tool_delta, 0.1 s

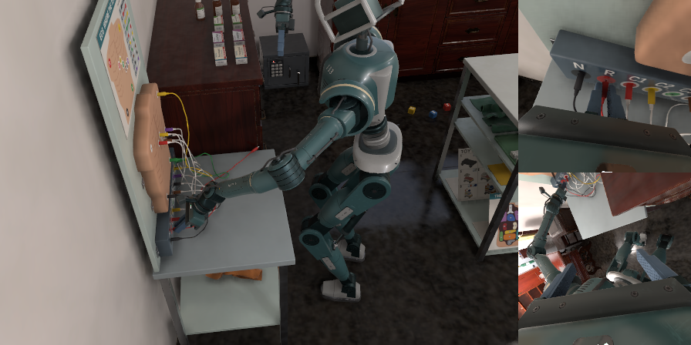R 43 851 1585, -10 80 -59, 3 59 80, 110. L -330 1218 1056, -69 72 -7, -10 0 100, 11. Base. Camera 2028, -3 68 73, 100 4 0

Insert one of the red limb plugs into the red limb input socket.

R500500500 L500501500500500500489
